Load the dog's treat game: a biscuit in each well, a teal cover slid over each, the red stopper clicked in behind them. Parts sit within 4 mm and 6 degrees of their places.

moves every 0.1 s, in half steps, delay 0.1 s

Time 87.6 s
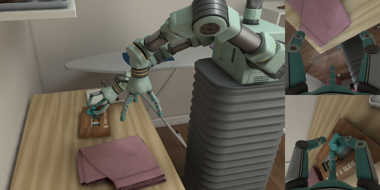C529 R437676541421560486559580509040t500472646i524514647m476514647e524628607 L498634468500600500480500598142t500582647i571459647m429459647e546536434

hold
Ri497498501m503498501
Ri497498501m503498501
hold
Ri496498500m504498500
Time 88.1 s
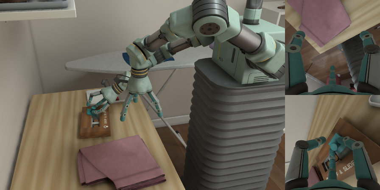C529 R437676541421560486559580509033t500472646i520512648m480511649e524628607 L498634468500600500480500598142t500582647i571459647m429459647e546536434

Ri496498499m505497499
Ri495497499m505497499
Ri495497499m505497498
Rm506497498
Ri496499499m506498498
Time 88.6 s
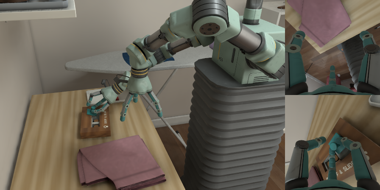C529 R437676541421560486559580509027t500472646i517509648m484508648e524628607 L498634468500600500480500598142t500582647i571459647m429459647e546536434

hold
Rm504500499
R502492499500500497500
R502484499501500492500
R502478499504500483500
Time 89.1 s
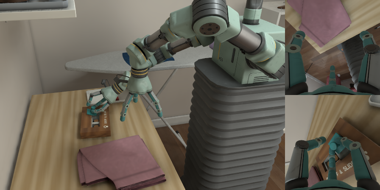C529 R437676541422561486560580509027t500472646i517508649m484508648e523628607 L498634468500600500480500598142t500582647i571459647m429459647e546536434

R503478500505500475500
R504484499507500468500
R506488498507502465500
R507490496507502465500
R509492498507502465500
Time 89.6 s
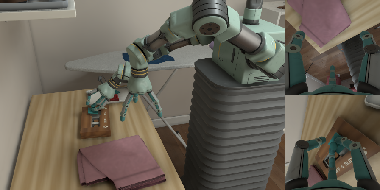C529 R438674541435575489574566512027t500472646i517508649m484508648e519622605 L498634468500600500480500598142t500582647i571459647m429459647e546536434

R509492498506500469500
hold
hold
hold
hold
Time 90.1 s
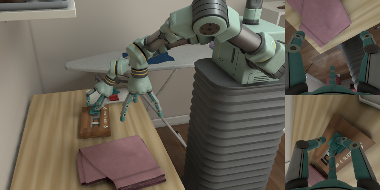C529 R439673541447585491583553514027t500472646i517508649m484508648e515616601 L498634468500600500480500598142t500582647i571459647m429459647e546536434

R503502500504500492500
R504508499505500488500
R504510499505500488500
R503510497
R500506500
R497504500
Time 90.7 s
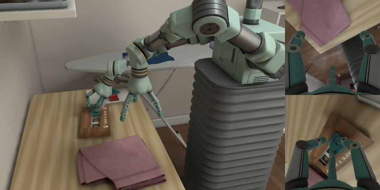C529 R439675541453588493586548515027t500472646i517508649m484508648e514616598 L498634468500600500480500598142t500582647i571459647m429459647e546536434

R499502498
R500504497500500503500
R504506499499500508500
R508510501497500513500
R510510502497500513500
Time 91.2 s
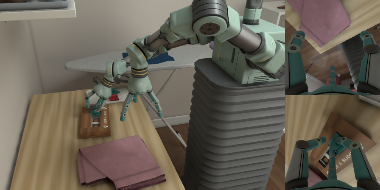C529 R438677541452587493586549515027t500472646i517508649m484508648e514617598 L498634468500600500480500598142t500582647i571459647m429459647e546536434

R508508501499498511500
hold
R504500499
R504498499498500501500
hold
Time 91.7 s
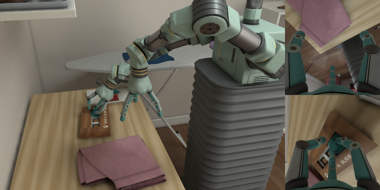C529 R439679541446584492582555515027t500472646i517508649m484508648e516619600 L498634468500600500480500598142t500582647i571459647m429459647e546536434

hold
hold
R505498488
R506498476
R509498458
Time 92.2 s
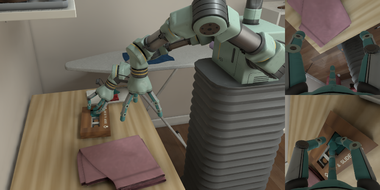C529 R439679541446583491582555514027t500472646i517508649m484507648e516619600 L498634468500600500480500598142t500582647i571459647m429459647e546536434

R509498448
R511498436
R512498430
R514496426
R513496429
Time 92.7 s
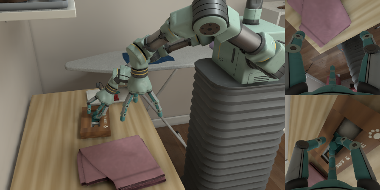C529 R441679529446584492582555515027t500472646i517508649m485507648e514620592 L498634468500600500480500598142t500582647i571459647m429459647e546536434

R513496437
R512498446
R510498455
R509498467
R505496481
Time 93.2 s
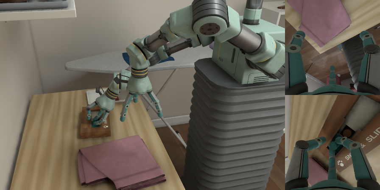C529 R443679517446584492582555515027t500472646i517508649m485507648e513621582 L498634468500600500480500598142t500582647i571459647m429459647e546536434

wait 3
Ri497500499m503500499
Ri499500500m501500500
R503498500t500499500i501500500m499500500
Rt500497500i502501500m498501500
Rt500496500i503502500m497502500
Rt500496500i504503500m496503500
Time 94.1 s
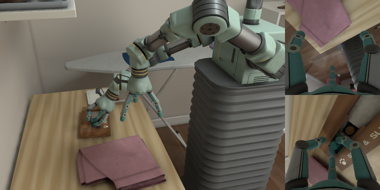C529 R443679515446584492582555515029t500471646i519508649m483507648e513621580 L498634468500600500480500598142t500582647i571459647m429459647e546536434

Rt500499500i505504499m494504499
Rt500502500i505504498m494505498
R504492502t500505500i503503498m496504499
R508476506t500505500i501502499m497503500
R514458514501502502500m497503500
